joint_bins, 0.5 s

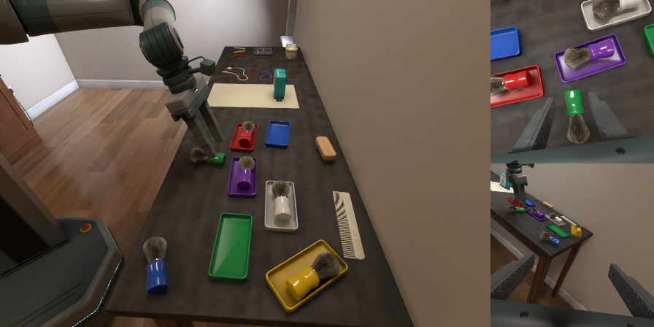R joints 39 24 -22 111 -102 68 -37, 640 -16 195, 31 90 -31, 94 -25 23, 128. L joints 55 89 -60 115 -112 77 65, 494 610 64, 26 22 -94, 59 -81 -3, 57. Torso joints 632. Camera 938 327 439, -57 50 -65, 66 75 -1

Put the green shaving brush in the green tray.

128 128 128 128 128 128 128 255 118 126 122 125 119 115 133 114 128
